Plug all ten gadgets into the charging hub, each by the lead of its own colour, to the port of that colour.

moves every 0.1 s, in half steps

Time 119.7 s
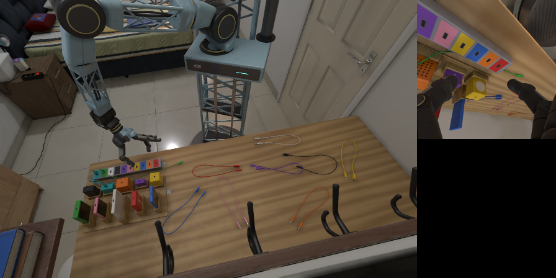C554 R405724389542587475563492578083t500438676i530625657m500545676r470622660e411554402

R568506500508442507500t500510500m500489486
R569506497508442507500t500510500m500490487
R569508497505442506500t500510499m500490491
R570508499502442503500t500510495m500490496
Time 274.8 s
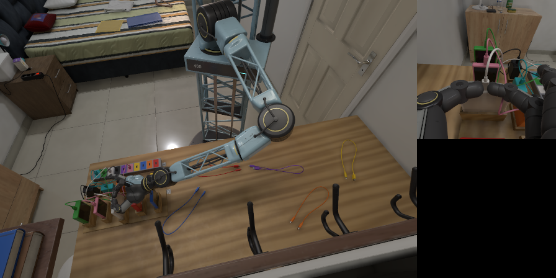C554 R390708325410540483482499598005t500483659i530595677m500511662r470595676e555632361

R511494501t500498500m500502500
R518490504t500497500i500509496m500504500r500509496
R526480505t500494500i500517491m500507499r500517491
R531470507t500492500i500517490m500509499r500517491
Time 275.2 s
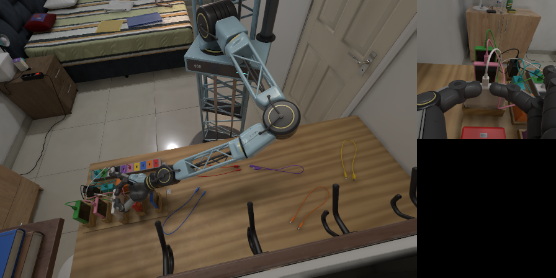C554 R394704325410539483481500598013t500480658i530606671m500516661r470606671e559630362

R526460505t500492500i500512492m500509499r500516489
R520454503t500495499i500509493r500514489
R515452503t500498499i500510492r500512491
R512454503i500510491
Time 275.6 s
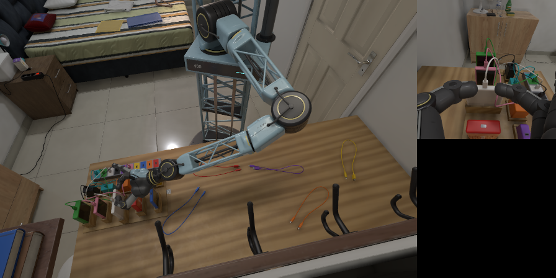C554 R399695326410540483481499598026t500474657i530618662m500523661r470622659e564621362

R507472502r500504497
R503490500i500505496r500501499
hold
hold
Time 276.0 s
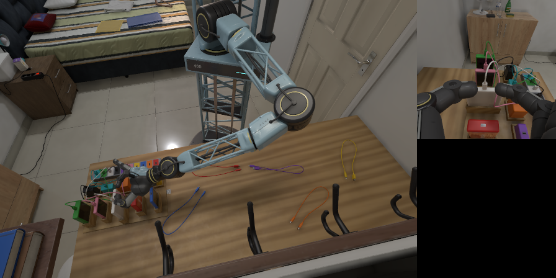C554 R399692327410540483482499598027t500474657i530626656m500524661r470624657e565618362

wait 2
Rt500498503m500502502
Rt500486513m500516512
Rt500462522m500541520
Rt500445517m500552516
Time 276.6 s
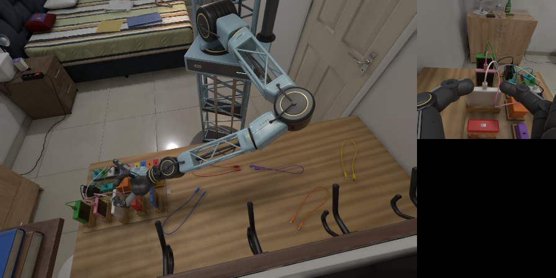C554 R399692327410539483482499598055t500461670i530625657m500539673r470624657e565618362

Rt500450507m500546506
Rt500466498m500531498
Rt500482496
hold
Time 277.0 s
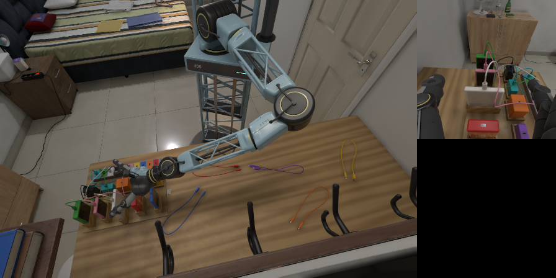C554 R399692327410539483482499598152t500411677i530625657m500588679r470624657e565618362

Rt500496499
R507496499500502500500t500502500m500497500
R520488497500504497500t500506500m500493500
R544488494502510493500t500510500m500490500
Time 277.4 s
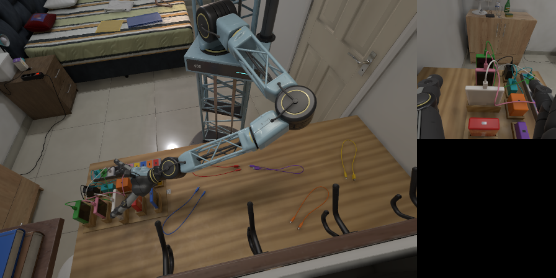C554 R401691326410540484483500599152t500411677i530625657m500586679r470624657e566615362

R564498491501516489500t500510499m500489499
R577508488501522484500t500509499m500489499
R587512488501526482500t500508499m500490499
R591514487503528480500t500507500m500490500
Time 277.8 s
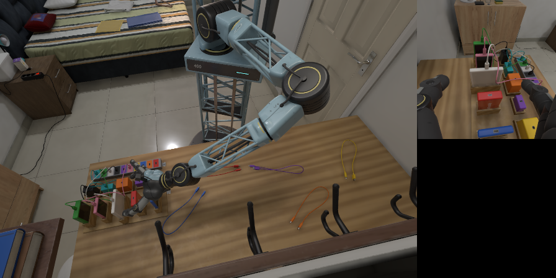C554 R417692325413549498497500600126t500423676i530625657m500572678r470624657e567593361

R597516485500532477500t500507500m500490500
R605516485498536474500t500507500m500489500
R605514485495540471500t500508500m500488500e427386488
R603514486494540469500t500508499m500488500e417396488
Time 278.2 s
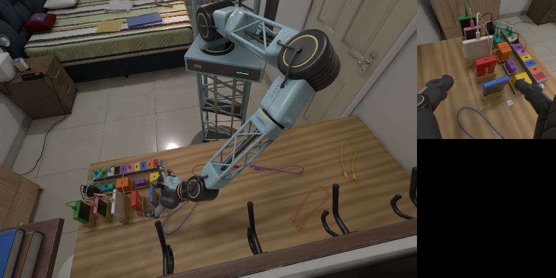C554 R440696323425563517523500597106t500430676i530625657m500560678r470624657e558571360

R600514486491540469500t500508500m500488501e427422491
R599514487490542470500t500509500m500488500e439444494
R599514487488544471500t500509500m500488500e445456494
R595516489485544471500t500509500m500488500e449460496
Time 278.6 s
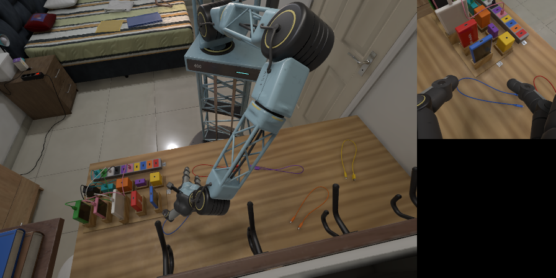C554 R462700320447579531551500586083t500439676i530625657m500546678r470624657e547558359

R593516489482542471500t500509500m500488500e454462500
R594516491481542472500t500509500m500488500
R594514491479544476500t500510500m500488500
R592514492477544477500t500511500m500488500
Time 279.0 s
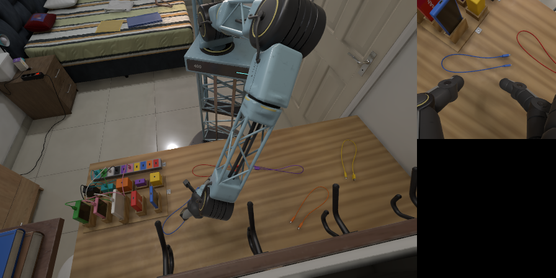C554 R483704318472591532575500566059t500449676i530625657m500532678r470624657e540551359

R592516492476544478500t500512500m500488500e479464509
R592516495473544481500t500512500m500495500e486464511
R594516493472544484500t500512500m500495500e491464515
R594516493471544485500t500512500m500497500e492466516
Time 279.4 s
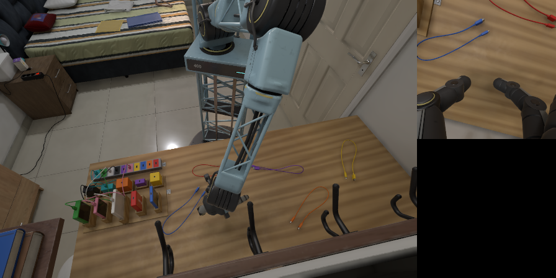C554 R503707317493598519592499539037t500462676i530625657m500522678r470624657e538543362

R595516495470544488500t500513500
R596516497470544490500t500513500
R598516495469542493500t500505498i500499501m500491497r500499501
R599518494469542496500t500501500i500499500m500499500r500501500
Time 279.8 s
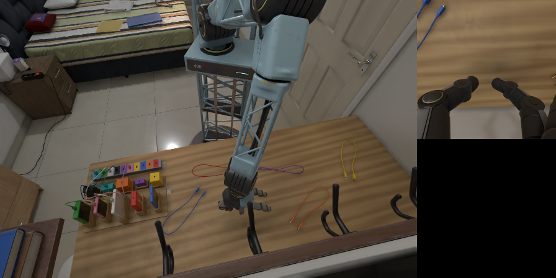C554 R524711315502600498600499508020t500475676i530625657m500518678r470624657e539538366

R599518494469542499500t500502500m500501500
R600518496468542502500t500504499m500496499r500499501
R603518496468542504500t500514495i500499500m500482492r500496504
R605520495469542506500t500501500i500505495m500502500r500500499e561524511
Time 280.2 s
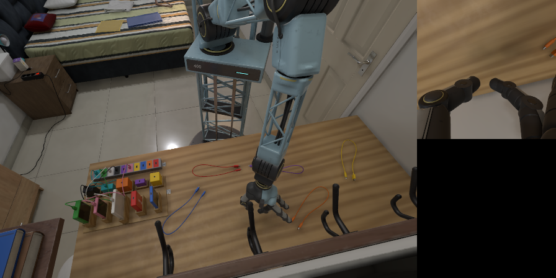C554 R546715313496597475597498477010t500479675i530619662m500512676r470623659e549538369

R608522495472540506500t500500501m500508502r500502498e562534508
R604520493475538510500e577542514
R607520491474536512500m500506502e579554514
R614522493475536514500
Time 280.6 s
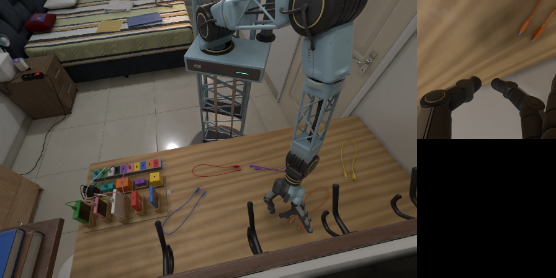C554 R568719311480589460587497451017t500479675i530619662m500519677r470625657e565547372

R615524492478536514500i500503497
R618524492478534514500
R606528494481530515500i500506495
R586534494487524513500
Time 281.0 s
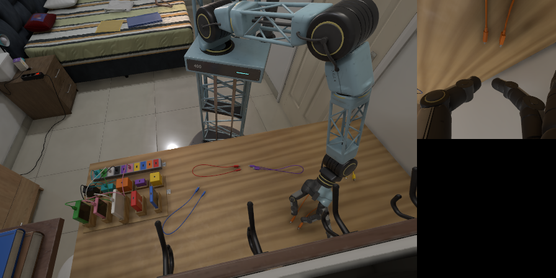C554 R592724309460580455572497431017t500478675i530618663m500519678r470625657e581565375

R555536496491514507500
R526536498e527552509
R508524501497500500500e515526506
Re505506504
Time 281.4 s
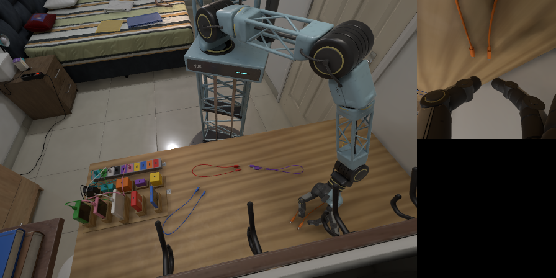C554 R600731309454576455567497426017t500478675i530624657m500519678r470625657e587577377

hold
hold
hold
hold
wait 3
